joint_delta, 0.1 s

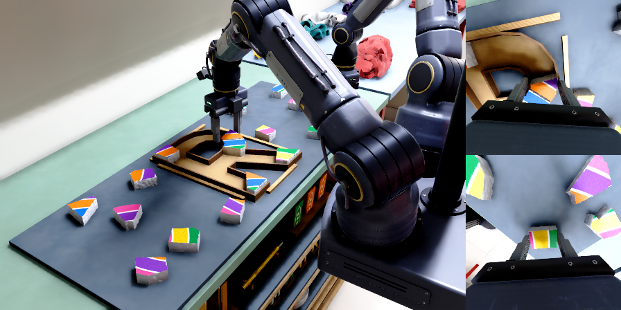R joints 34 24 3 115 -33 35 -57, 354 -395 43, 0 0 -100, 79 -61 0, 56. L joints -28 67 0 65 -21 59 26, 538 -71 47, 0 0 -100, -26 -96 0, 63. Torso joints 528. Base. Camera -104 866 675, 47 -71 -52, -83 -55 -1

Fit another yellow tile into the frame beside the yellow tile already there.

R500483507500509517493497 L497489501500502511499506 B500500500
